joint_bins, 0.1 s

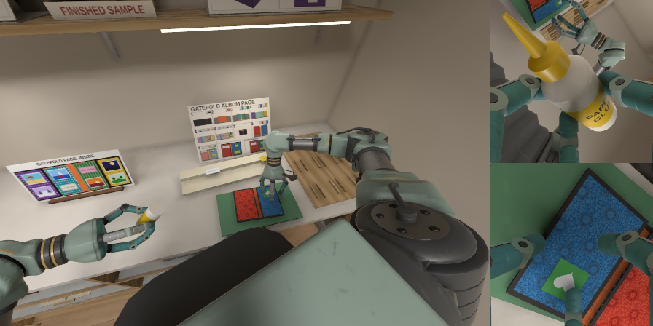R joints 56 58 -80 97 122 -104 -9, 360 -326 53, -37 14 -92, 22 97 6, 60, tips 0 -34 147, 29 17 147, -39 25 149. L joints 12 37 -6 126 128 -92 -115, 359 107 257, 4 -94 -34, 99 0 12, 35, tips 0 34 146, 18 -11 144, -17 -13 144. Torso joints 493. Base. Head -29 49. Camera 93 -37 686, 58 -32 -75, -48 -88 0

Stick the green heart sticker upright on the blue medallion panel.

127 127 128 127 127 129 127 113 128 128 128 128 128 128 129 127 128 128 128 128 128 128 128 128 35 128 128 128 128 128 128 128 128 128 128 128 128 128 128 128
